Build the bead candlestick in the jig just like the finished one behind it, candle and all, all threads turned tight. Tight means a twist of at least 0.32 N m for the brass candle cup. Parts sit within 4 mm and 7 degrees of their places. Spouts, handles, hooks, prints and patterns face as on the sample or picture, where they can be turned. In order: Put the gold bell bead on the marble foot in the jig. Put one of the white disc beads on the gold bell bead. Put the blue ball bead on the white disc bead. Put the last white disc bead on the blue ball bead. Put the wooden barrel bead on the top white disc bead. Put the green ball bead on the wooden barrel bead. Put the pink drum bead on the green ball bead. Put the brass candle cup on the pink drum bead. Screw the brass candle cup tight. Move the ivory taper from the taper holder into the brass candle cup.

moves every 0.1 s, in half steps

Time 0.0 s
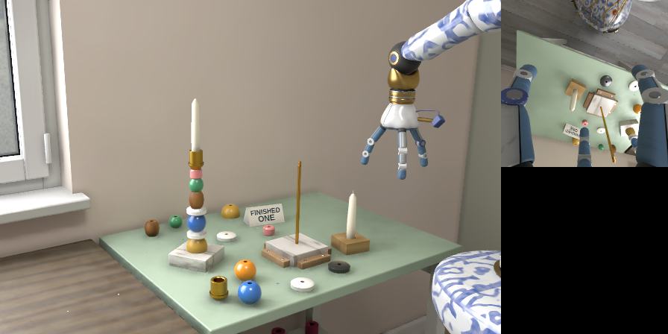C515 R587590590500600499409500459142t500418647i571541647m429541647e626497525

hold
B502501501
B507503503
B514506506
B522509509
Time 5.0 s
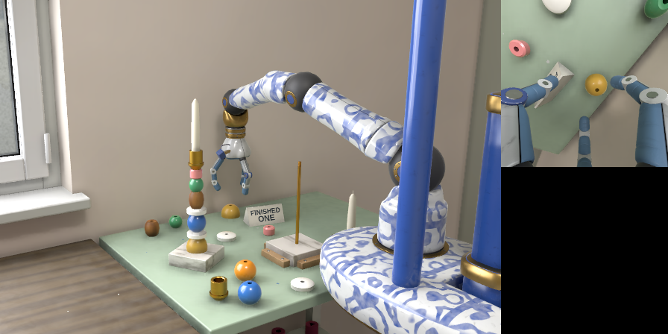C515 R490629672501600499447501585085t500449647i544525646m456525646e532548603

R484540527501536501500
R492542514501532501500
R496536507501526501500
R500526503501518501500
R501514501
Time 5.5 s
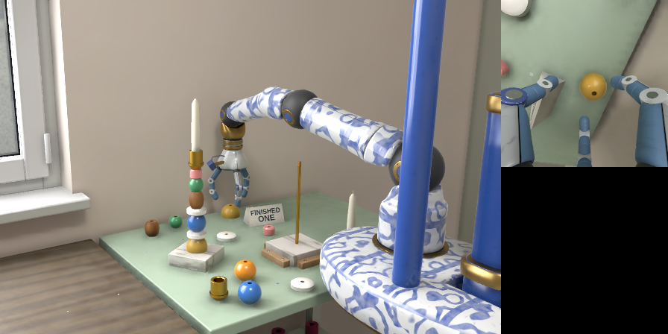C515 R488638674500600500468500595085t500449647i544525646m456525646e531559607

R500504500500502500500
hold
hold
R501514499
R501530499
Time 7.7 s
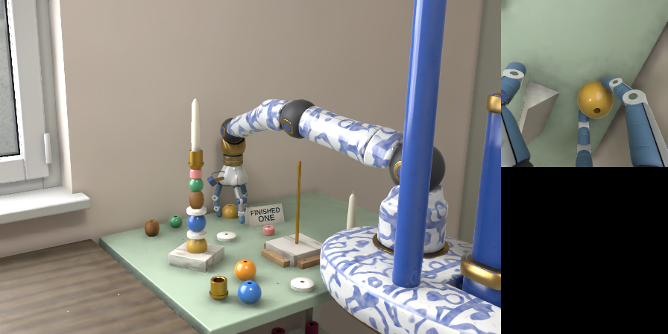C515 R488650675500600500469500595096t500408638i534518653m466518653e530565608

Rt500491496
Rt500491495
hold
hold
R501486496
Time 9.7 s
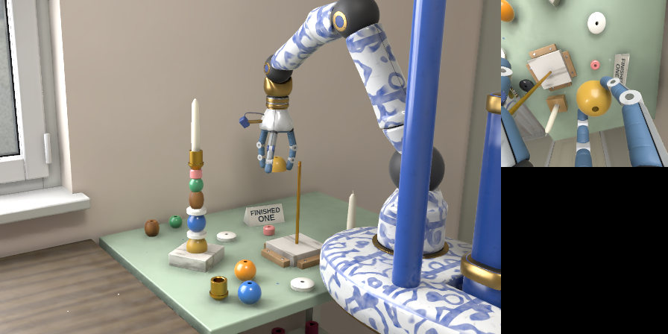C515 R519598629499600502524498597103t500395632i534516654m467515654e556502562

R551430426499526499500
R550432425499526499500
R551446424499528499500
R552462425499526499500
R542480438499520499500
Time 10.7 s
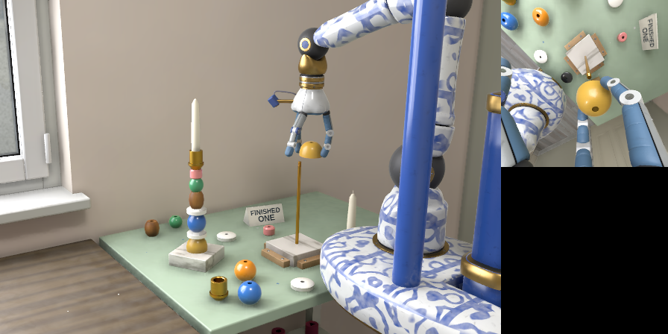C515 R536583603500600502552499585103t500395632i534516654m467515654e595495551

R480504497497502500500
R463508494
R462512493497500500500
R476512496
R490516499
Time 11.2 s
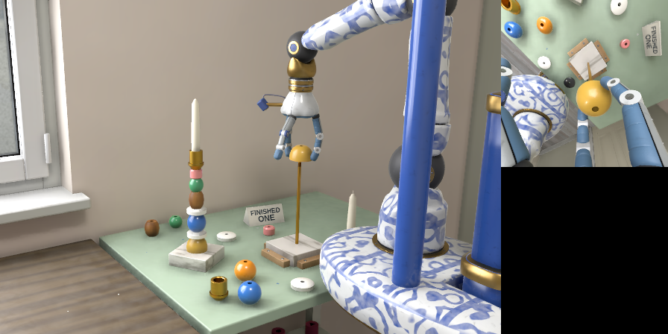C515 R530585602500600500553500585103t500395632i534516654m467515654e588495552

R496520499
R500532500
R500544500501500499500
R499552499510500493500
R497552494520500489500
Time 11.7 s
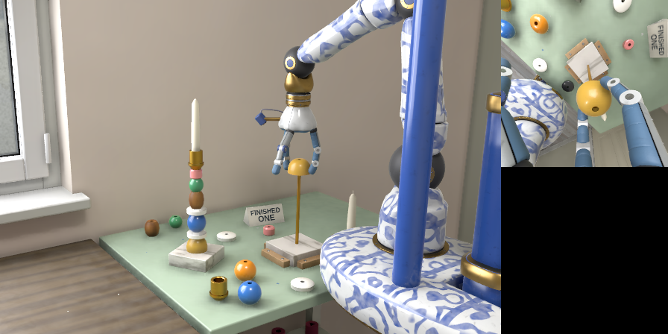C515 R529595602502600502553497585103t500395632i534516654m467515654e582495552

R496548493527500484500
R497544494530500482500
R496544493531500480500
R496548493530500482500
R496568496521500487500
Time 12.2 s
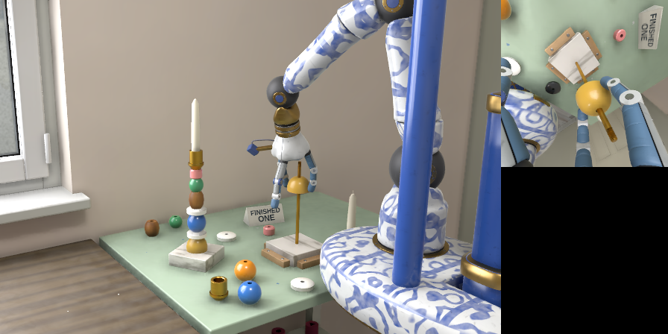C515 R529608601518594528550467580103t500395632i534516654m467515654e570496550

R497588497511500494500
R499600499
R500602500501498501500
R500596500
R501584499
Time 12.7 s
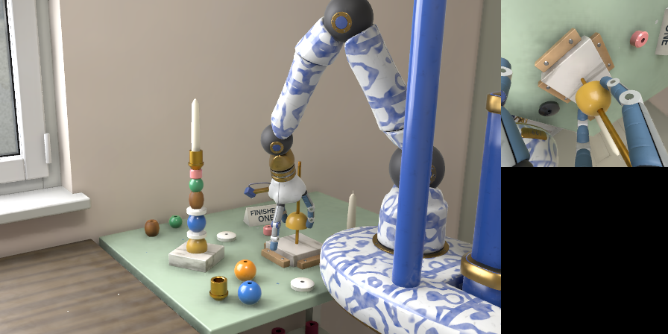C515 R528631601521592533548461578103t500395632i534516654m466515654e545506549

R500562500500500500500
R500540500
R499518499
hold
hold
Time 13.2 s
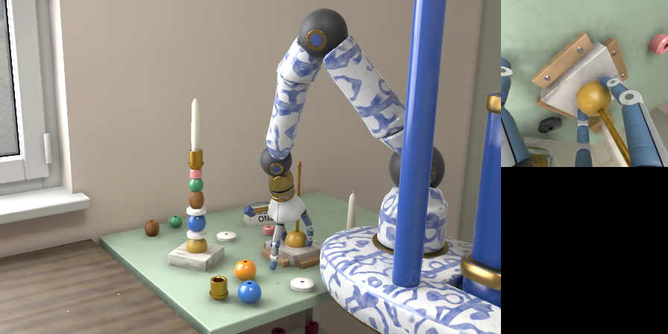C515 R528643601521592533549461578103t500395632i534516654m467515654e535512550

Rt500493496i511507500m489507500
Ri508507497m492507497
Rt500492493i507507497m493508497
R501500501i508506496m492507496
Rt500497496i507505496m493505496
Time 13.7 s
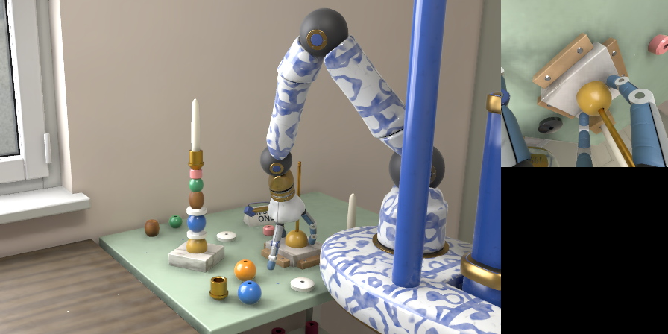C515 R528643601521592533549461578124t500386625i542523651m459523651e535512550

Rt500497497i504503496m495503496
Ri501501497m499501497
hold
Rt500501501
Rt500503502
Rt500503502
Rt500504502
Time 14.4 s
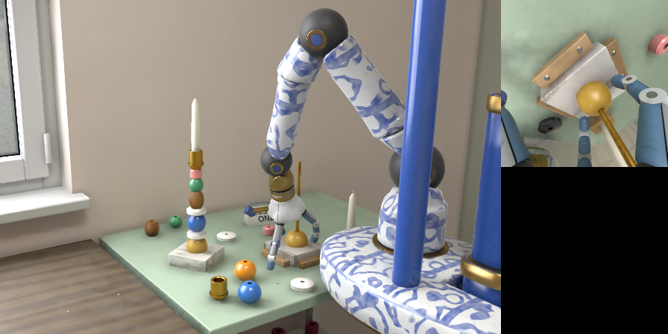C515 R528643601521592533549461578129t500385624i545526647m455526647e535512550

R499498496t500523516i498499499m502499499
R490486484t500540521i497498499m503498499
R477472472t500538517
R456468467497502503500t500527507
R436470479494504506500t500517502
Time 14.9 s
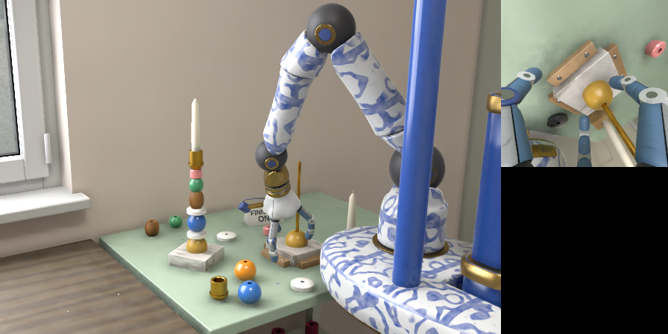C515 R524638596520592532549462578097t500429646i543524646m458524646e539509547

R426472520489504508500t500513500
R431472558486506511500t500513500
R439462581486508511500t500514500
R445452583486508511500t500509500i488494499m511494499
R443456582486508514500t500499500i499500500m500500501
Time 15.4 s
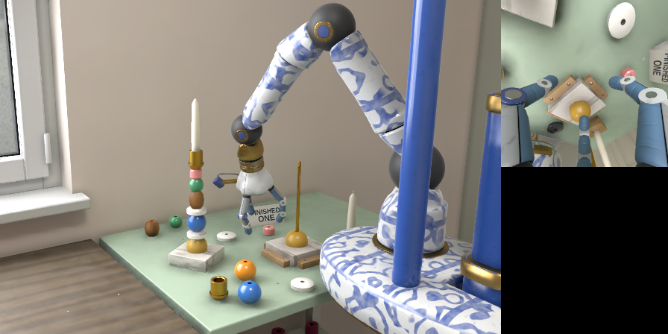C515 R507631607515596522556474579083t500448647i542524646m458524646e541509560

R436472581486508514500t500502500m498501500
R425502569484508513500i505503501
R422532555484508513500
R429558542486508511500m499501500
R441570531486506511500
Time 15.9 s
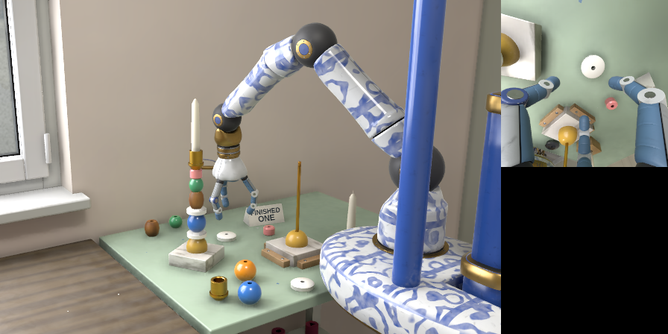C515 R489630624505600507564491576080t500451647i542524647m458524646e533521577

R462566518490504510500
R484552507493504507500
R497528500
R500510500
hold
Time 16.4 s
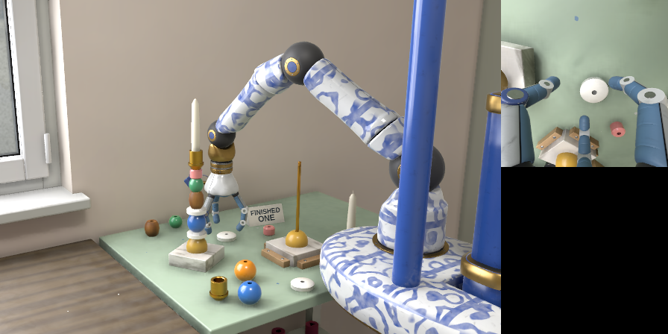C515 R482643628500600500567500575081t500452647i542524647m458524646e529530584

hold
R500516500
R500532500501500501500
R500538500
R500532500
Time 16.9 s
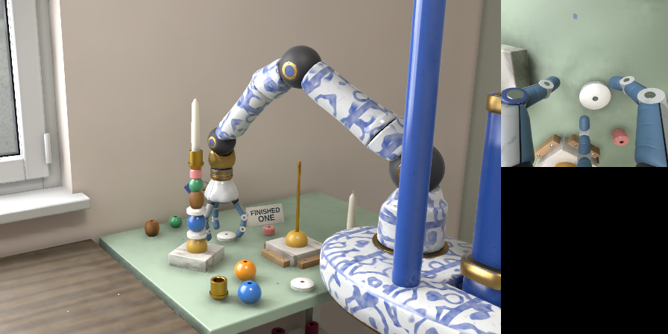C515 R482648628500600500567500575081t500452647i542524647m458524646e527532585

R500518500
R500506500
hold
hold
Ri491495500m510495500
Ri489493502m511494503
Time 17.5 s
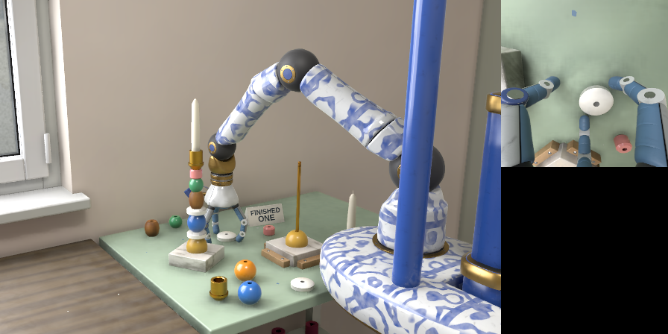C515 R482651628499600500567500575078t500452647i540523647m459523647e527534585

Ri491495504m509495504
Ri491495503m509495503
Ri491495503m509495503
Ri490496502m509495502
Ri489497501m509495502
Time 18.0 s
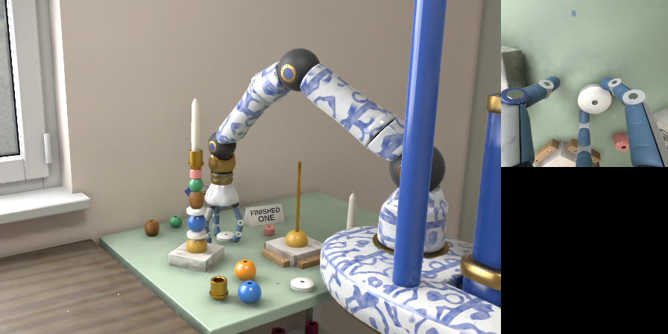C515 R482650628500600501567500575066t500452647i532517652m467519652e527533585

R499506499i485497499m513494500
hold
Rm514494499
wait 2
R499488499i486498498
R503462500
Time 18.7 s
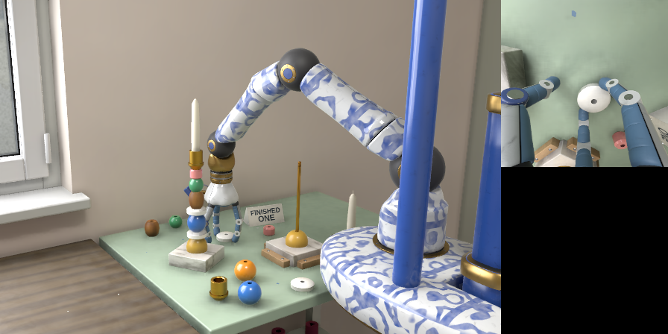C515 R482649628500600500566499575064t500452647i531515654m467516655e527533585

R514430500500500500500
R528410500m513497499
R542404500
R555406501
R559410500i487498498m513497499
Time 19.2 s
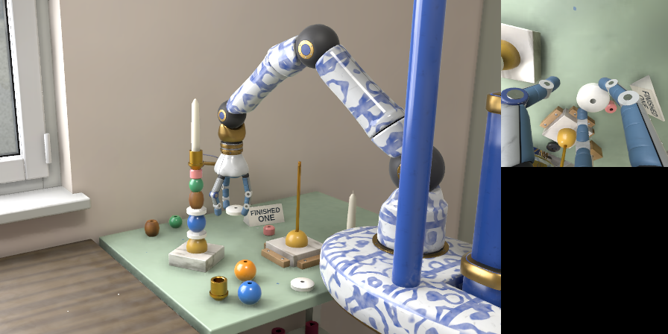C515 R490627628500600501566500575064t500452647i531515654m466515655e538518579

R561410499
R561410496501500499500
R562412492
R564414482
R564416473
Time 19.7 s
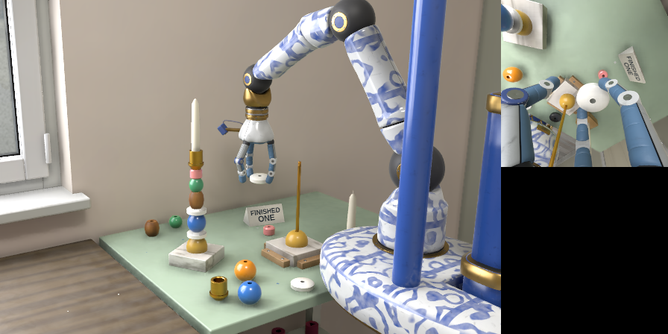C515 R506604626499600502566499575063t500452647i531515654m466514656e555505570

R564420462
R564426451
R559436438499502499500
R558444431
R562456432499500499500
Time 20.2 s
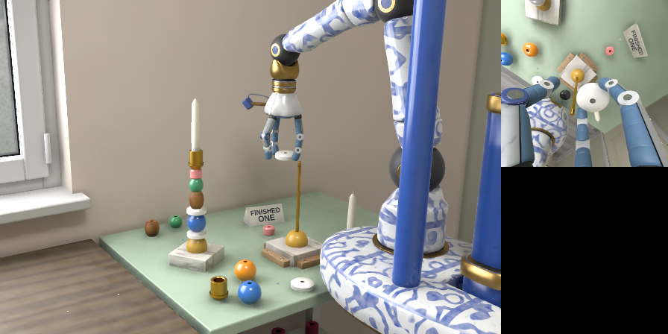C515 R521586612499600502567499574063t500452647i531515654m466514656e576496555

R566470436
R558488453
R544500470
R524502487
hold
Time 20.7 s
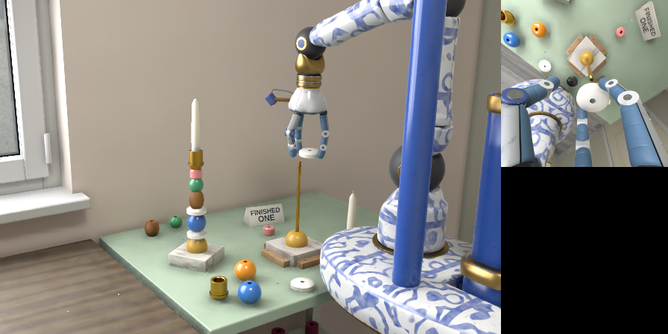C515 R534583601499600502567499574063t500452647i531515654m466514656e590495546

R500500500
hold
R497500500
R482504504494500503500
R466508508489500503500
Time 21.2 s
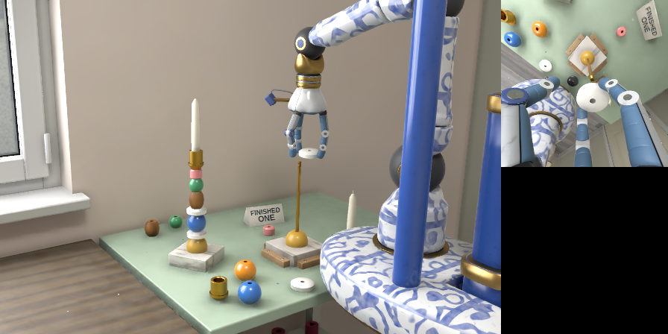C515 R533583601499600500567501574063t500452647i531515654m466514656e589495547

R467514510489500503500
R479516507
R492516503497500503500
R497520500
R499530499504498496500
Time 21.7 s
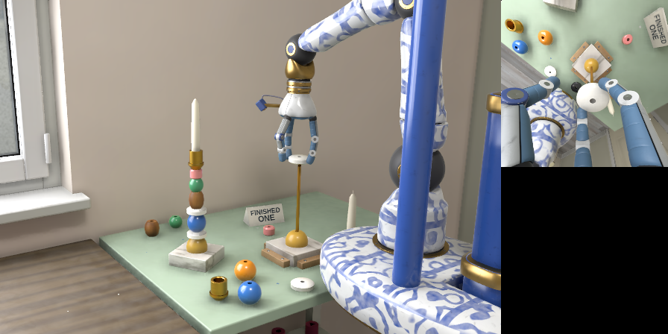C515 R528587603497600494567506574063t500452647i531515654m466514656e582495551

R499540496511500492500
R496546496520500486500
R496548496524500482500
R494550494527500479500
R494552494528500477500
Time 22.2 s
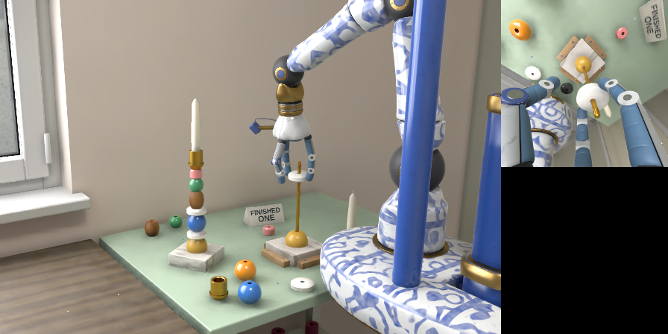C515 R527600602512599511566484574063t500452647i531515654m466514656e576496553

R494556494528498477500
R494562494527498479500
R497580497520500486500
R499596499
R500598500
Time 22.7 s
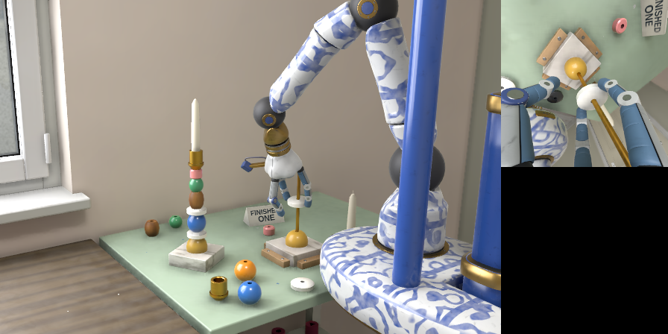C515 R527619602526592529561461569063t500452647i530515654m466513656e558500558

R500588500
R500564500
R500542500
R500520500
hold
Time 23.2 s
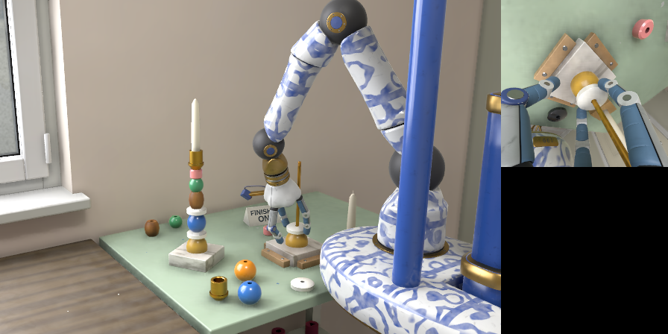C515 R527634602526592529561461569063t500452647i530515654m466513656e546506561

hold
Ri510506500m492505500
Ri508506498m493509498
Ri508507497m494511498
Ri508506497m493509497
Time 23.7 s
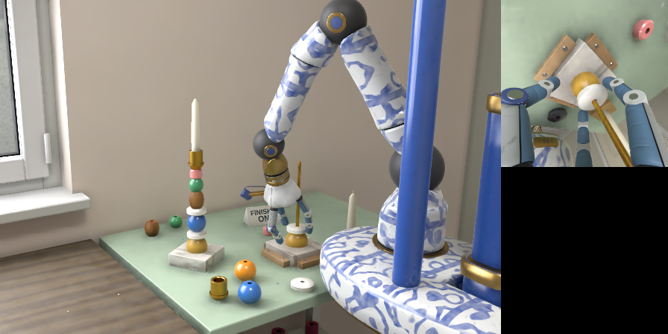C515 R527634602526592529561461569073t500452647i536520653m461521654e546506561

Ri508505496m492506496
Ri506503496m491505496
Ri502501496m495503496
Ri500500498m500500497
Rm503498498
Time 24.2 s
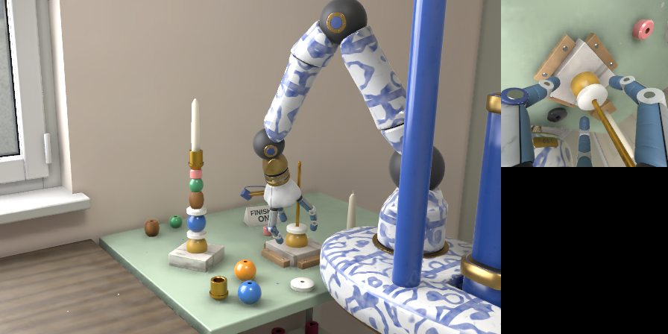C515 R527634602526592529561461569083t500452647i542524647m454526649e546506561

Rm505497498
hold
hold
R489486486t500501500i499499499m501499499
R476472470t500503500i496498499m503498499
R462462448499500501500t500508499i491495498m509495498
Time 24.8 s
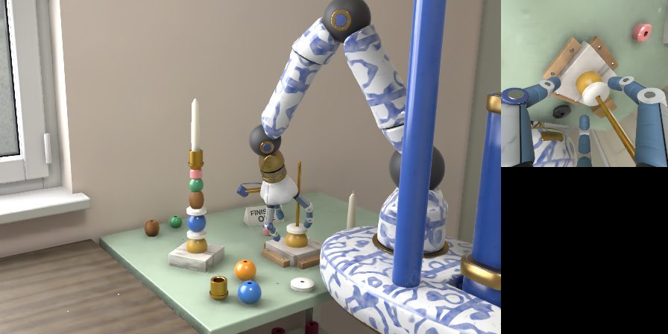C515 R525631599526592529561461569078t500453647i541523647m459524647e548505560

R453460431497500503500t500500499i500501500m500501500
R453474414492500506500t500498500m498501500
R458492404487500510500
R460502401484500513500i502501500m498501500
R462504400484500513500i501500500
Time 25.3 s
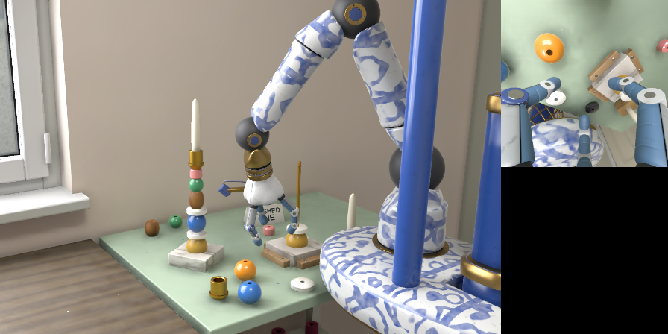C515 R512626574518596521564472572077t500453646i541524646m460523646e551503553

R463504398484500513500
R462506397484500513500
R460506398484500513500
R462508400484500513500
R465516405483500514500
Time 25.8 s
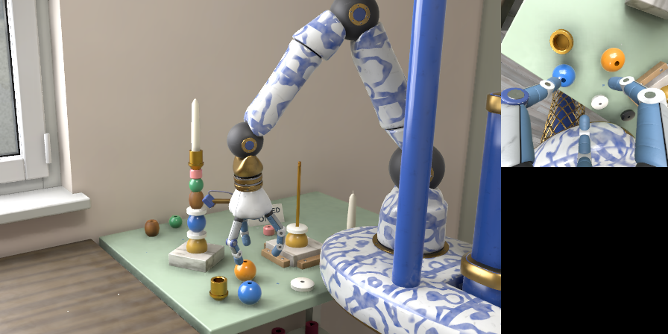C515 R502628549509599510566486574078t500453646i541524646m459524646e550503548

R470526417483500514500
R480536446486500511500
R490540476490500507500
R497528494494500506500
hold
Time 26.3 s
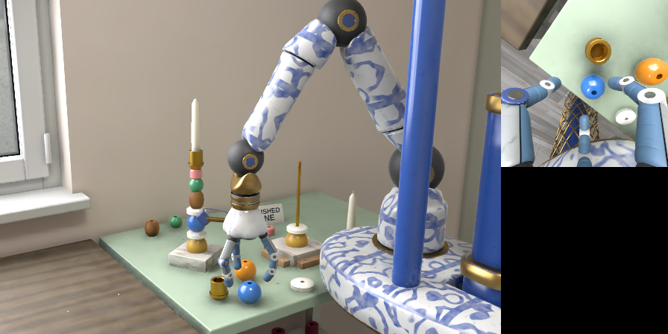C515 R498636537500600501566499575078t500453646i541524646m459524646e544506546

hold
hold
R499512501
R499526501
R499538501499500499500
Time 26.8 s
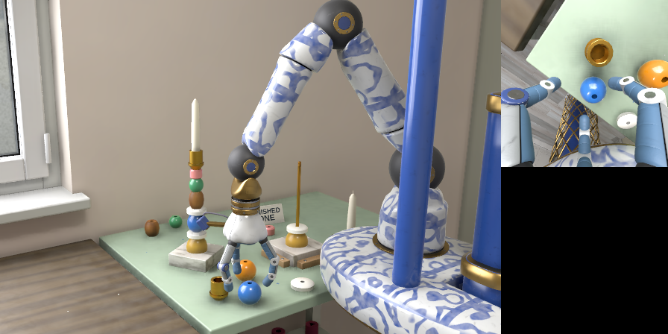C515 R498638537500600500566500575078t500453646i541524646m459524646e542507546

R499542501
R499538501
R499528501
R500514500
R500504500
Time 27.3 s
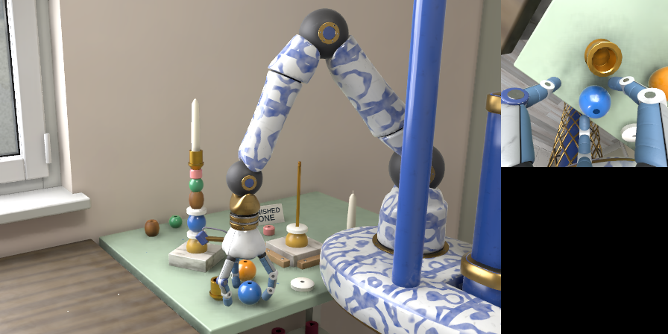C515 R497647537501600500566500575078t500453646i541524646m459524646e535512546

hold
hold
Ri486492501m514492501
Ri491495504m509495504
Ri491495503m509495503
Ri491495502m509495502
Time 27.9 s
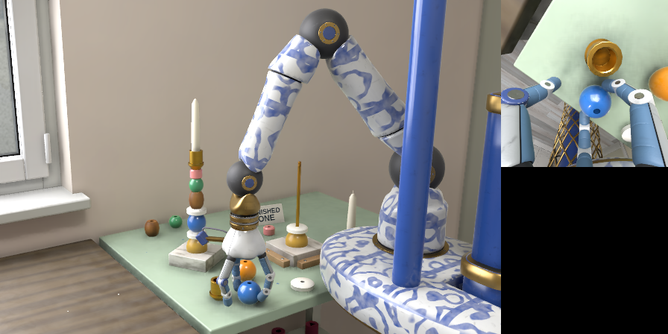C515 R497647537500600500566500575065t500453646i533519649m467519649e535512546

Ri489494501m511494501
Ri490495502m509495502
Ri488496501m511496501
Ri484497499m516497499
hold
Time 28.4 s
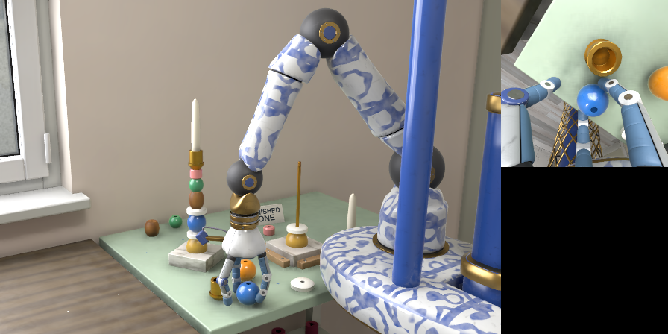C515 R497646537500600500566500575060t500453646i530514653m469515653e535512546

hold
hold
R501482501
R501460504
R508436517
R518422533
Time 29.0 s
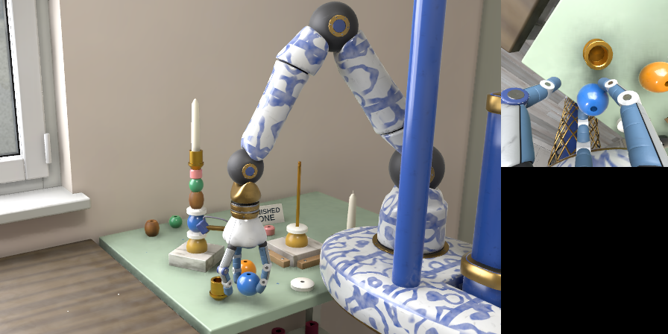C515 R498639538500600500566500575060t500453646i530514654m469515654e541508547

R528420548500502500500
R535426561
R538430566
R538432566
R538432566
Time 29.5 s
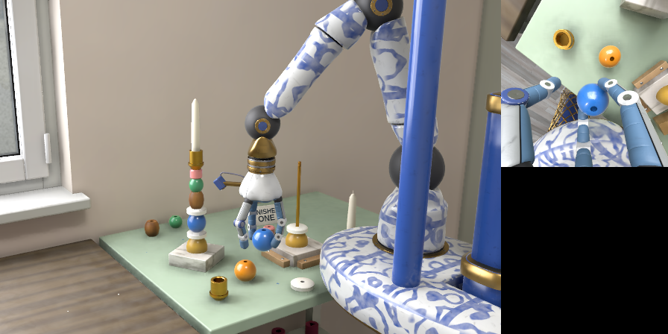C515 R507619553499600499567501574060t500453646i530514654m469515654e564498551

R538432566
R538432569
R538432569
R540432568501500499500
R538432566
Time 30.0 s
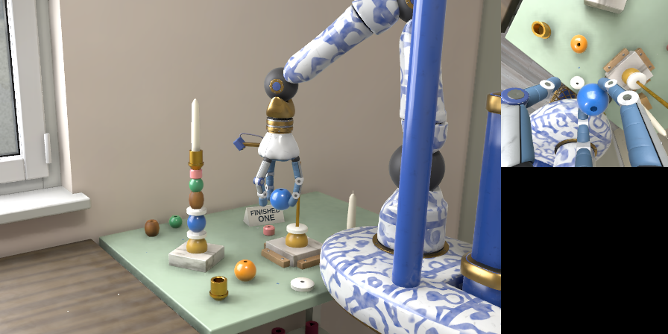C515 R516601571499600499567501574060t500453646i530514654m469515654e582495547

R537432568
R537432571
R538434569501500499500
R540436568
R541448572
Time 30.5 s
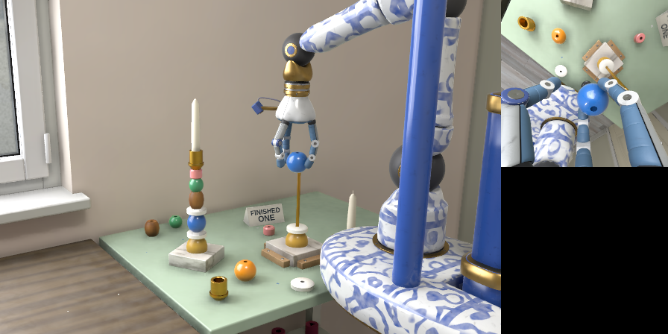C515 R527584588499600499567501575060t500453646i530514654m469515654e590495544

R540464574
R533486561
R523498542
R513502521
hold
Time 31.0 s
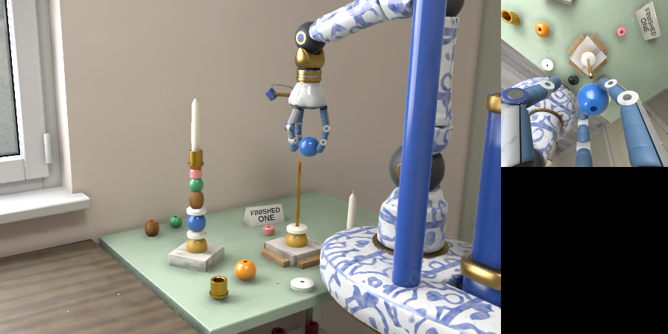C515 R534580602499600499567501575060t500453646i530514654m469515654e589495546

hold
hold
R483504503
R467508504499500501500
R467514504
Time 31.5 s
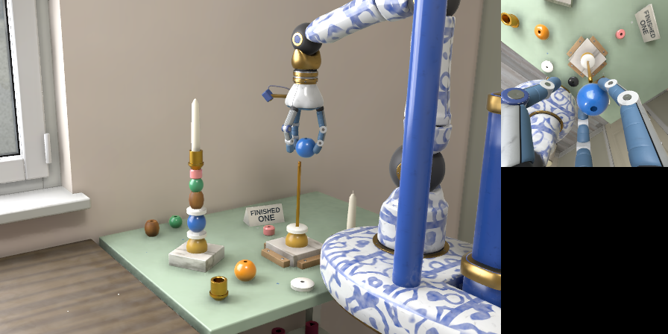C515 R532580602499600500567501574060t500453646i530514654m469515654e587495547

R482516501
R493516499
R497520500
R499536501
R500550500
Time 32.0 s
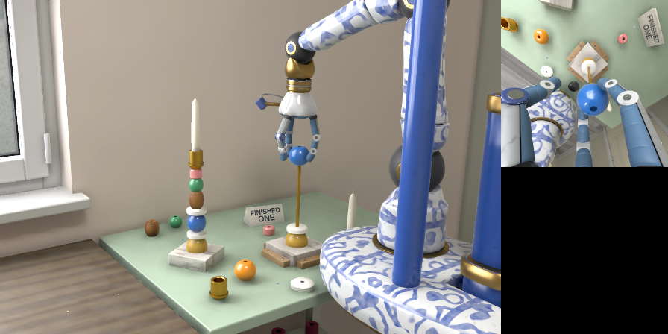C515 R528587603499600499567501574060t500453646i530514654m469515654e583495550

R499558499507498496500
R497560497516498487500
R496554496521500482500
R496546496524502479500
R494542494528500477500
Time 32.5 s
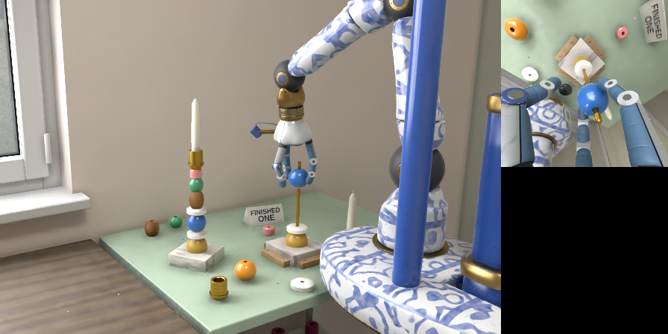C515 R528602602511599512566483574060t500453646i530514654m469515654e576496553

R494542494528500477500
R496556496523500480500
R496572499517500486500
R496580499
R499578499
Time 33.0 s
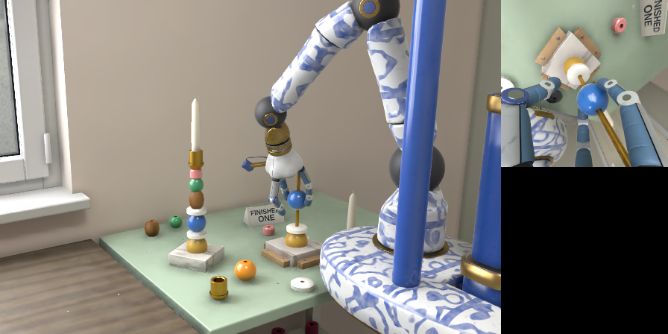C515 R527616602526592529561461569060t500453646i530514654m469515654e560500559

R501560499500500500500
R500538500
R500518500
hold
hold
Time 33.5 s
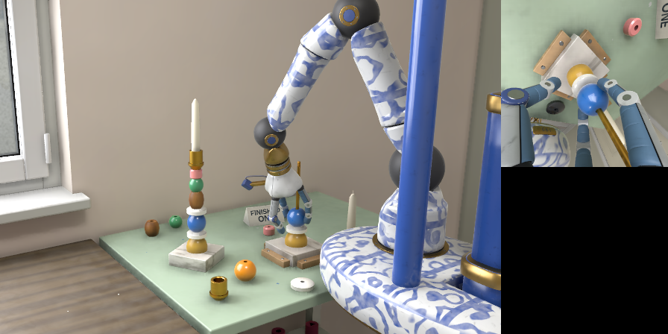C515 R528628602526592529561461569060t500453646i530514654m469515654e553503561

hold
hold
Ri510506500m491505500
Ri508507497m492507497
Ri508507497m492507497
Ri508506497m492507497
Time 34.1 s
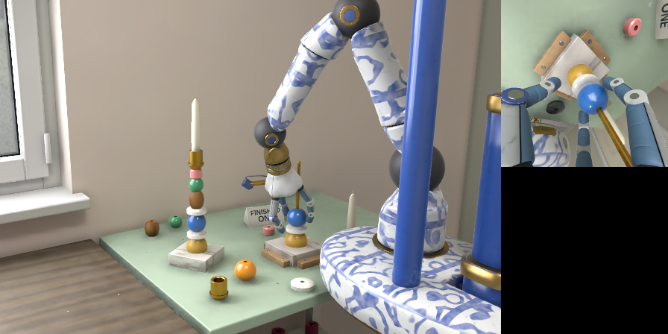C515 R527628602526592529561461569070t500453646i536520652m463520652e553503561

Ri507505496m494505496
Ri504503496
Rm499501497
Rm500500498
hold
hold
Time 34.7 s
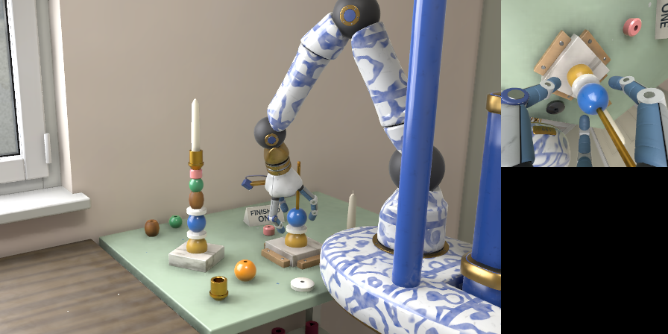C515 R528628602526592529561461569079t500453646i542524647m458524647e553503561

R490488487t500498500i500500499
R479474473500498500500
R469464455496494499500
R467462445490490499500
R483480446483484497500
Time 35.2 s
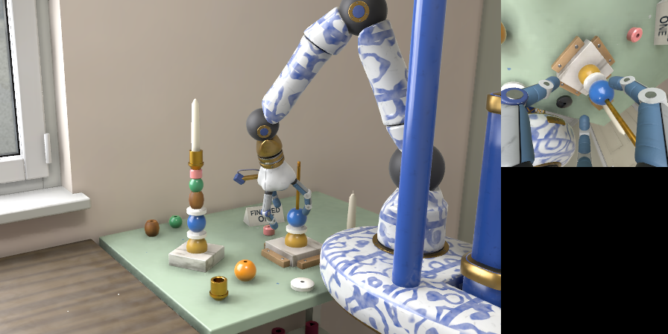C515 R523622595525592528559462571080t500451646i542524646m458524647e556501558

R503502455476478496500
R511516460472476497500
R514518463473474499500
R514518463475474500500
R513518462473474501500
